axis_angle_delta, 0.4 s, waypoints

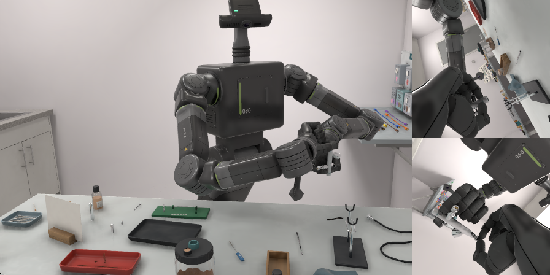R 442 -34 235, 17 98 0, -98 17 7, 0, tips 17 36 106, 19 53 108, 6 43 71, -10 41 63, -21 40 57. L 446 -44 150, 90 -33 -29, 35 94 0, 0, tips 18 -35 106, 19 -55 108, 7 -45 62, -11 -43 55, -23 -42 51. Base. Camera 1106 -824 502, -83 50 -24, 52 85 -4

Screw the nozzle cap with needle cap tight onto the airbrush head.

right position: 0.0 -0.1 -0.1; gripper: 0.0; thumb: 0.0 0.1 -0.1; index: 0.0 -0.1 -0.1; middle: 0.0 0.0 0.0; ring: 0.0 0.0 0.0; little: 0.0 0.0 0.0
left position: 0.0 0.0 0.0; thumb: 0.3 -2.0 -1.1; index: 0.5 2.1 -1.7; middle: 0.0 0.0 -0.1; ring: 0.0 0.0 0.0; little: 0.1 0.0 -0.1
base: 0.0 0.0 0.0
